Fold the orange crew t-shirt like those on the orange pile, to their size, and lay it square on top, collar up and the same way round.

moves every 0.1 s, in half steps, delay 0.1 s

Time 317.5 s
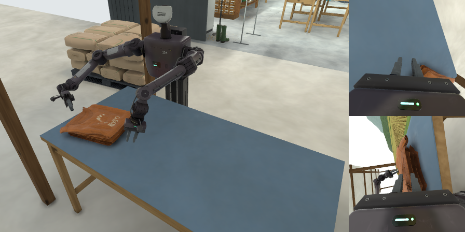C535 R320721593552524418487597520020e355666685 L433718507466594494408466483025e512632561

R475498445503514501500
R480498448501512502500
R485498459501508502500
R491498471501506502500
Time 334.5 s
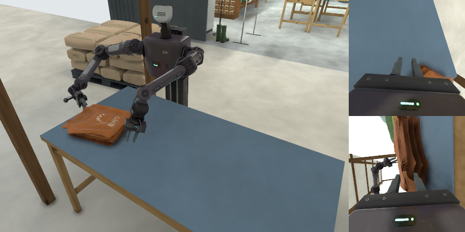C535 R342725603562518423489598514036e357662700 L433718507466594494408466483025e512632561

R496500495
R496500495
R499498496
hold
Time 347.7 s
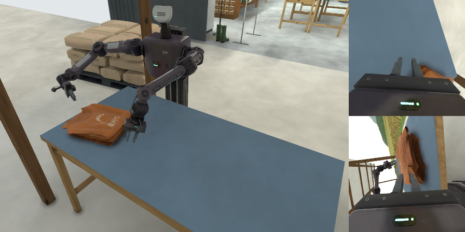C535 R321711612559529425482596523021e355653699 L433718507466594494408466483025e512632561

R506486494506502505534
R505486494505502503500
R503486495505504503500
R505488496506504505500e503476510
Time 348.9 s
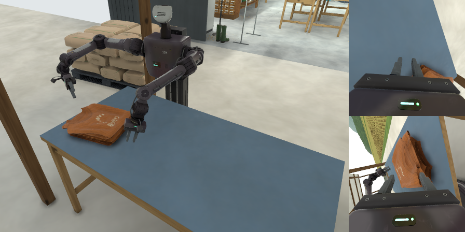C535 R327698604546553429472585545070e356642704 L433718507466594494408466483025e512632561

R532480461524506518500e493488477
R533488456519500521500e494480466
R536496453514492525500e492480461
R536496449510486526500e492474454
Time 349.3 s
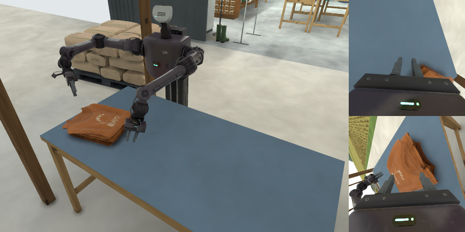C535 R333693595534571439463570561070e355640700 L433718507466594494408466483025e512632561

R538500448510484526500
R540498446508484527500
R541502443508484527500
R542502441508482527500
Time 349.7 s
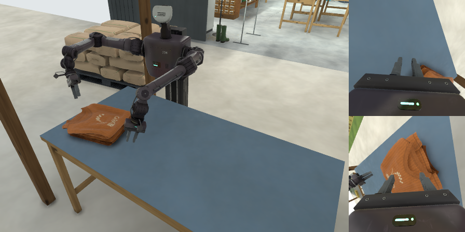C535 R341693583525582448442556560070e354634689 L433718507466594494408466483025e512632561

R545502436508482527500
R546502433508484527500
R548502433506484527500
R550504430506482527500e528464409
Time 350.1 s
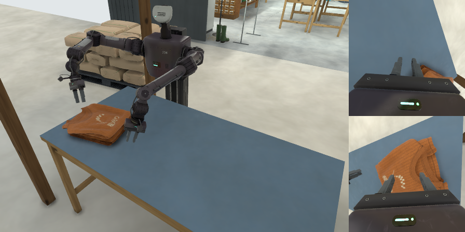C535 R351694568514589457425538554070e355627672 L433718507466594494408466483025e512632561

R551506428509482529500
R552506423509484529500
R552506425508484525500
R548506431507486523500
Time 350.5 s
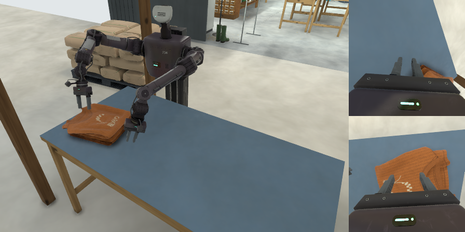C535 R362695552499593464412517545070e363620651 L433718507466594494408466483025e512632561

R540506441504488520500
R531506459502490514500
R519504475503494510500
R509502489
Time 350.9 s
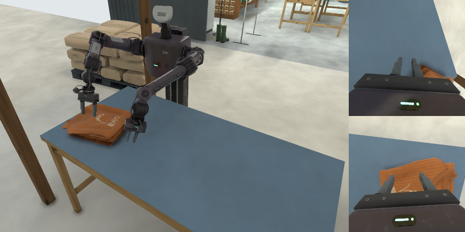C535 R371697538489594468407502537070e375618635 L433718507466594494408466483025e512631561

hold
hold
hold
hold
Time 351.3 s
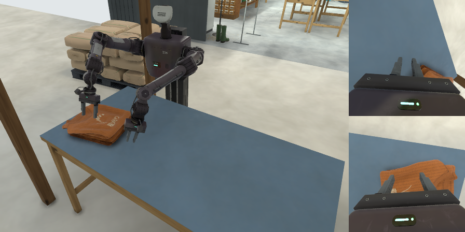C535 R372697537488594469407500536070e377618632 L433718507466594494408466483025e512631561

R495500512 L501496502498502501500
R491500524 L501490502498504501500
R484500536499500498500 L501482504496506501500
R478504544501500497500 L501478504494508502500
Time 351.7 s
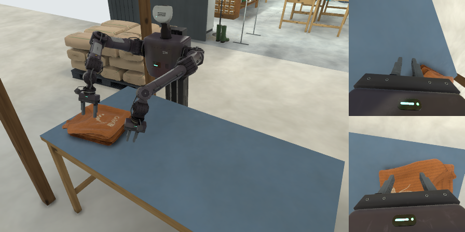C535 R371697539488594468407500536070e375618634 L433717507466594494407465485025e512631561

R476508549 L501474502492510502500
R474510552503500497500e475496539 L501472502492510500500
R474514552 L499470504492512500500
R477516549501498497500 L498470507492512502500
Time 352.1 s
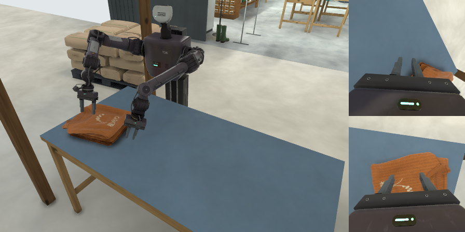C535 R365699549490595470407501536070e368617643 L433712507464593491407464493025e515627561

R479520546503498497500 L497470505492510502500
R481522541503500497500 L499470504492510502500
R483524539503500497500e477528528 L497468505492512502500
R483526534 L496468508492512500500
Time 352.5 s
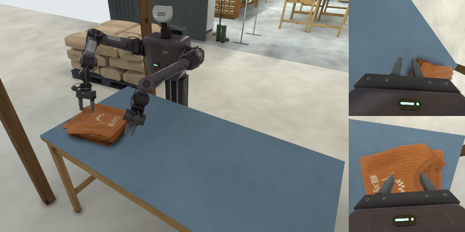C535 R360703559492595471406503535070e363619652 L432705508462592489407462504025e518623562

R486528529501500497500 L496468508492512500500
R489528526503500497500 L498470507492512502500
R492528521503498497500 L498468507492510502500
R493528517 L496468508494510502500
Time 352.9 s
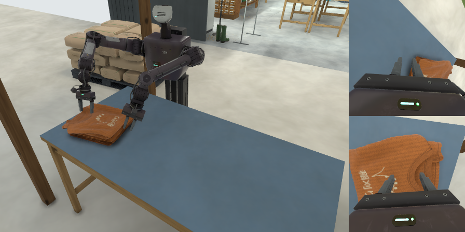C535 R357709566494596473406504535070e359624657 L431698509460591487409462515025e520619563

R494534514501500497500 L492466509492512502500
R495538512 L490468509490514503500
R498538507 L491470511492514500500
R499536504 L491474511494510500500
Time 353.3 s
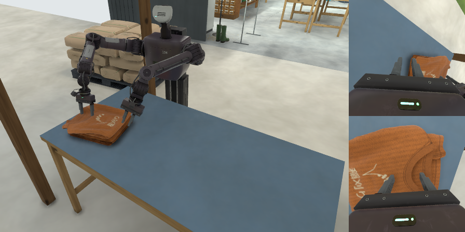C535 R355717569496597474406505535070e358627658 L429691511457589485411462526025e521615564

R499530503 L492480509494508502500
R501520502 L495486506496506501500
R503510501 L499494504
hold
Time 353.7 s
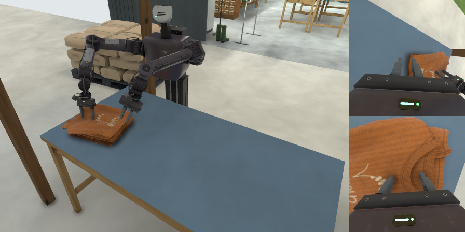C535 R354723569496597474406505535070e358630657 L427686512456588484413463533025e521613565

hold
R503498501
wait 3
L504500501
hold
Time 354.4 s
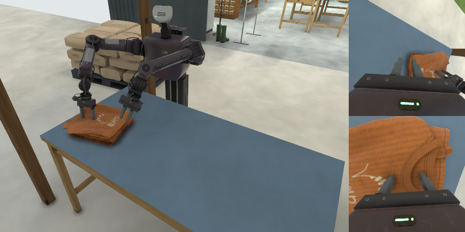C535 R355724569496597474406505535070e357630657 L427686513456588484413463533025e521613565

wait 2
R501502502
R501502504
R504502505
R504502505
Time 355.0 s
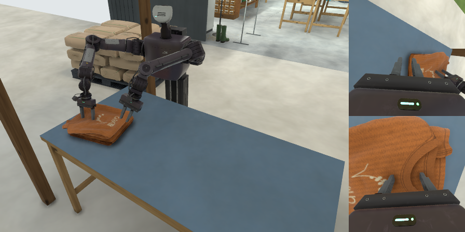C535 R355724569496597474406505535070e357631657 L427686513456588484413463533025e521613565

R504502505
R502502508
R503502510
R505500509 L501500504
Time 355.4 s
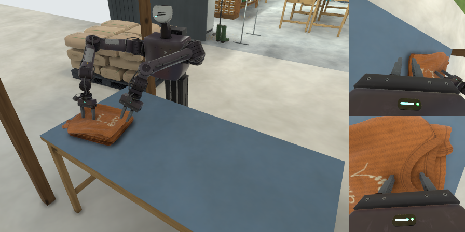C535 R355724570496596474406505535070e357631658 L427686513456588484413463533025e521613565

Re498508501
R503500503
R501500504
hold
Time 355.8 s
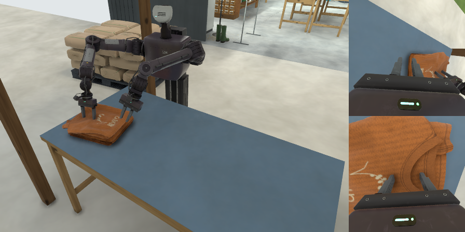C535 R355724571496596474406505535070e357632659 L427686513456588484413463533025e522613565

hold
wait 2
R503502501499500498500
R503502503497498497500
R501502504496498495500
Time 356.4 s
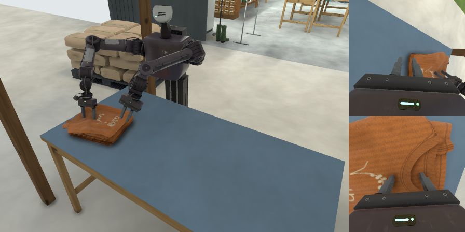C535 R356724571497596474406506534070e356632660 L427686513456588484413463533025e522613565

R501502504498498494500
R504502505
R504502505499500498500
R504500507
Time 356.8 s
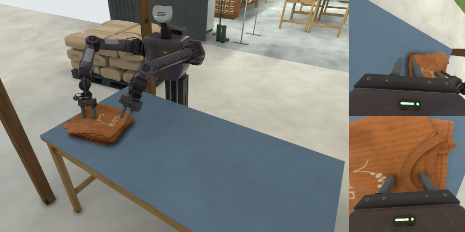C535 R356725572500596472406510533070e356633662 L427686513456588484413463533025e522613565

R505500509
R503500510
R505502509
R505500509
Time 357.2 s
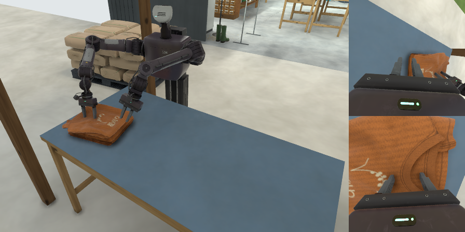C535 R356725574500596472406510533070e355633663 L427686513456588484413463533025e522613565

R504500507
R504500505
hold
hold
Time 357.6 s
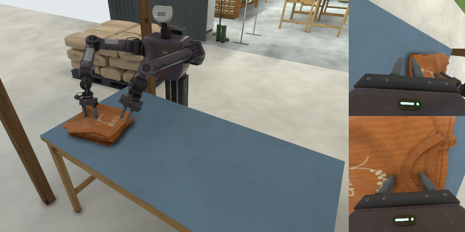C535 R357725575500596472406510533070e355633664 L427686513456588484413463533025e522613565

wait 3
R501500504
R502500506
R504500507
R504500507
R504498507
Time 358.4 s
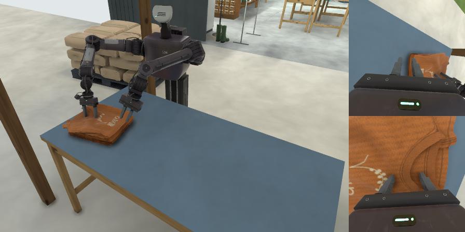C535 R357725576501596472406510533070e355633665 L427686513456588484413463533025e522613565

R505498509
R505500509
R502500508
R502500508
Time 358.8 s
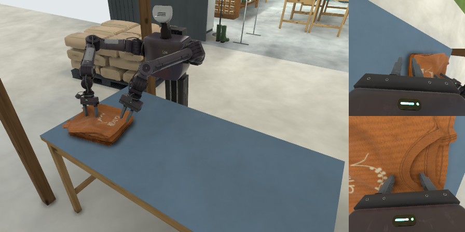C535 R358725577501596472406510533070e355633667 L427686513456588484413463533025e522613565

hold
R503500503
R503500503
hold
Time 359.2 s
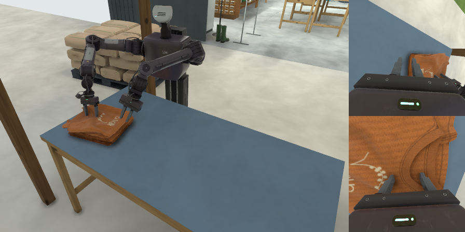C535 R358725578500596472406510533070e354633667 L427686513456588484413463533025e522613565

hold
hold
R503490501
R501478502
R500468500
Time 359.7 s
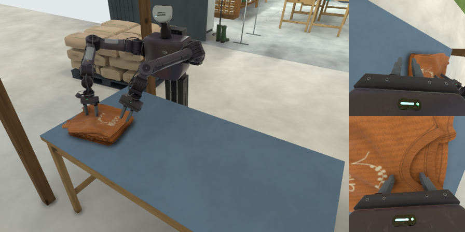C535 R358723578501596472406510533070e354633668 L427686513456588484413463533025e521613565

R501460497
R500458494501500502500
R497462490501500504500
R495466483501502504500
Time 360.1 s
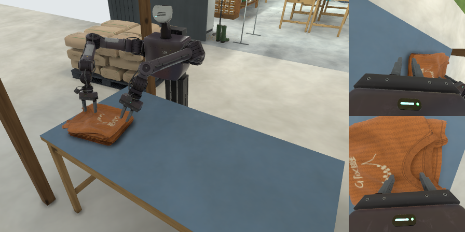C535 R358715577500596472406509533070e355631668 L427686513456588484413463533025e521613565

R492468475501502504500
R489470466501500504500
R488472460502500506500
R485474452502502506500
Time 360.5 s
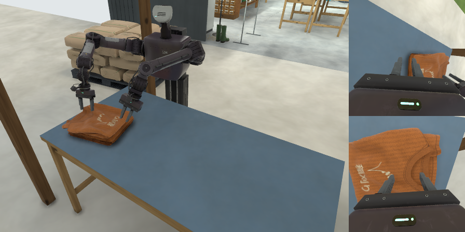C535 R355708570497596473406506534070e357627663 L427686513456588484413463533025e521613565

R483476445501502504500
R481480439501502504500
R480484435501500504500
R478490436501500504500
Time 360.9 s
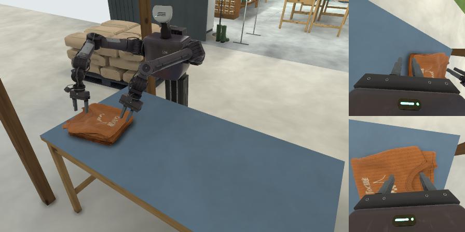C535 R351703557494597475407503535070e362625650 L427686513456588484413463533025e521613565

R479494439501502504500
R485496452499502504500
R490496468
R493498485
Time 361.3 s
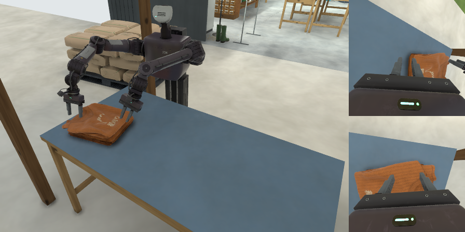C535 R347702545491597476407500536070e371626635 L427686513456588484413463533025e522613565

L501498502
hold
hold
R497498516499502496461
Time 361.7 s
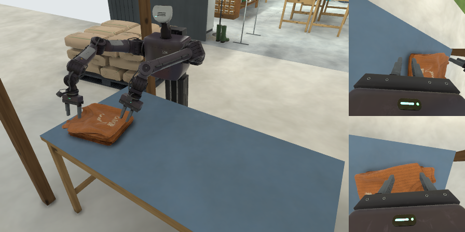C535 R346702544491596475407500536070e373626632 L427686513456588484413463533025e521612565

R491496530498506492500
R483496547494510487500
R479494559492514481500
R476492570491518478500e454502581
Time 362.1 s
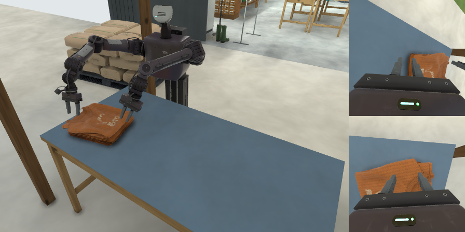C535 R343701551496596473409508541053e367626640 L427686513456588484413463533025e521612565

R476494577490518476500
R478496578490518474500
R479496575490520474500
R481496573490520474500
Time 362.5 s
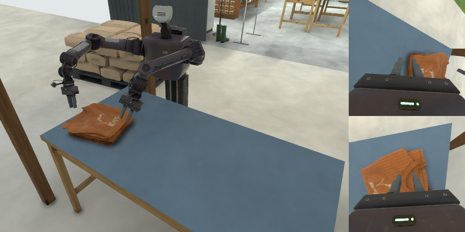C535 R337700568510593465420528552031e357628660 L427686513456588484413463533025e521613565

R482496570490520476500
R485498567492520475500
R487498565490520474500
R490500562490520474500
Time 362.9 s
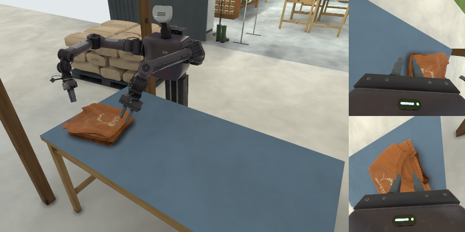C535 R333699583521587455436547561031e353634679 L427686513456588484413463533025e521613565

R493500559490518474500
R496500556490518474500
R497500551490518476500
R500502548485508478500
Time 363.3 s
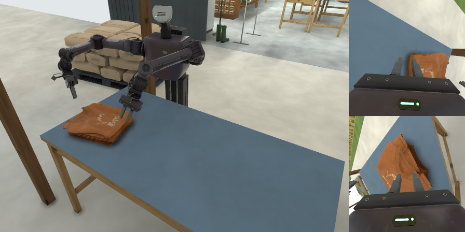C535 R331699596530578445457563564031e354640695 L427686513456588484413463533025e521613565

R504506547481498479500
R504514545477492480500
R505522544475488481500
R507530544475488481500
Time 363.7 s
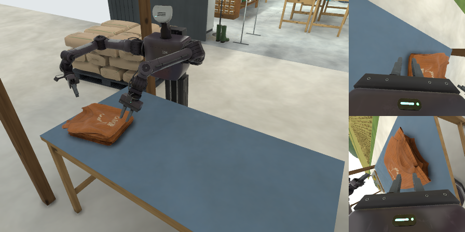C535 R332702606543562435467578553031e356645705 L427686513456588484413463533025e521613565

R508536539474488483500
R508542539474488483500
R509542537476488482500
R510532526483492486500
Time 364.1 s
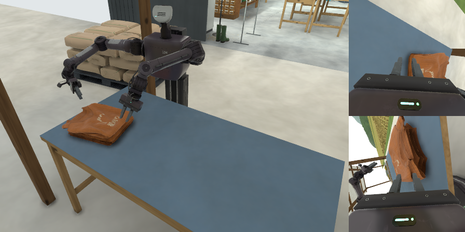C535 R333710615557542429475591533031e357647707 L427686513456588484413463533025e521613565

R509520516489496493500
R505512509492498494500
R501512504492498494500
R507512508492496496500
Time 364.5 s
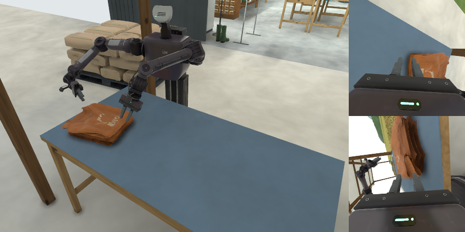C535 R333715618562532428480595525031e357648707 L427686513456588484413463533025e521613565

R511508509493494498500
R508502504493496498500
R508506504492498496500
R507510510494500495500e501534491
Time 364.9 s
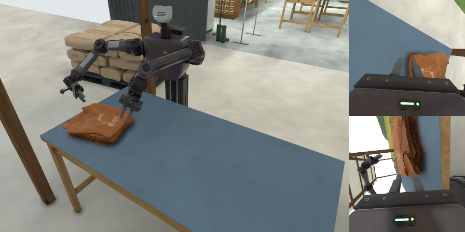C535 R335717619566527429482596519031e356651704 L427686513456588484413463533025e521613565

R505508511
hold
hold
hold
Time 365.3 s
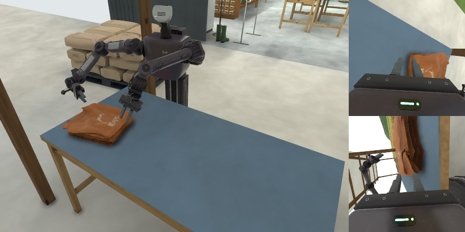C535 R335718620566524429483597518031e357655704 L427686513456588484413463533025e521612565

R504500499500498500500
R505500496
R508498493497498499500
R512498492
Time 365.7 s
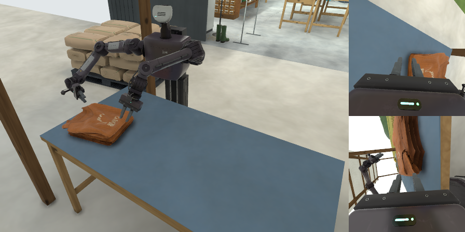C535 R336718620567524429484597517031e356656703 L427686513456588484413463533025e521613565

R513498490500496500500
R512496486498494501500
R514496485497496499500
R515498487499496498500
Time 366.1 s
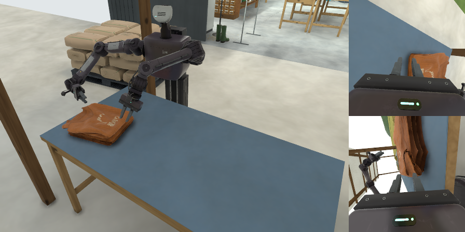C535 R338718617569522431484597516031e356656702 L427686513456588484413463533025e521613565

R515498487499496498500
R515498487497496499500
R515500487
R513500488
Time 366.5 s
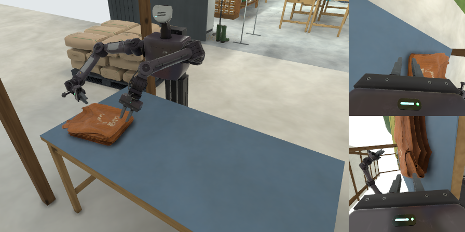C535 R341718614571521433485598514031e356657700 L427686513456588484413463533025e521613565

R515500489
R515502489
R515502489
R515502489
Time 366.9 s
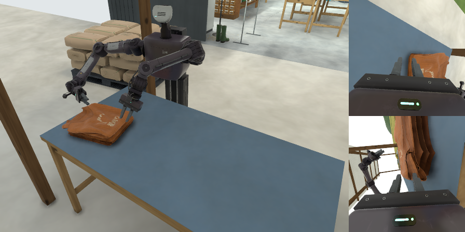C535 R344718611571521433485598514031e355656699 L427686513456588484413463533025e521613565

R515500489
R517500488
R515500489
R515500489
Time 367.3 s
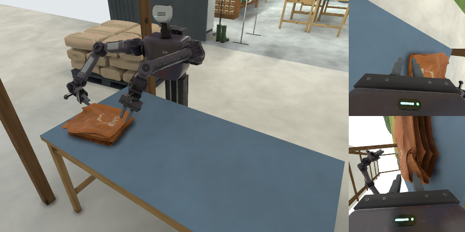C535 R347718608571521433485598514031e355655698 L427686513456588484413463533025e521613565

R515500489
R515500489
R515500489
R512500492
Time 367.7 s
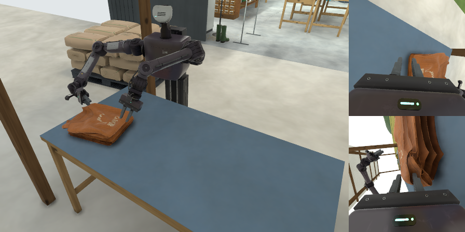C535 R350719605571521433485598514031e355654698 L427686513456588484413463533025e521613565

R511498495
R507498496
R504498499
hold
